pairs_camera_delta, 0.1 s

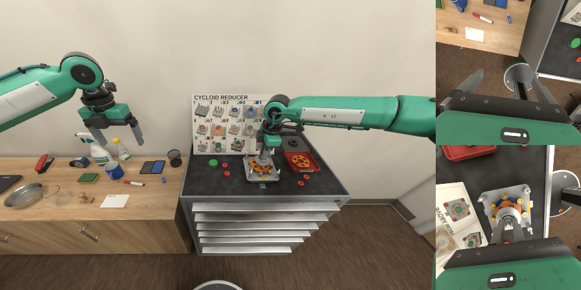R 188 41 598, -1 76 65, 0 65 -76, 19. L -310 -12 469, 0 77 64, 100 -1 1, 110. Base. Camera 531, 0 -76 -65

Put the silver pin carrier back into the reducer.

R: position x=+1 y=+4 z=+3 grip=-10 | L: position x=+0 y=+0 z=+0 rotation rx=+0.1 ry=+0.0 rz=+0.0 | base forward=+0 left=+0 turn_left=+0.0
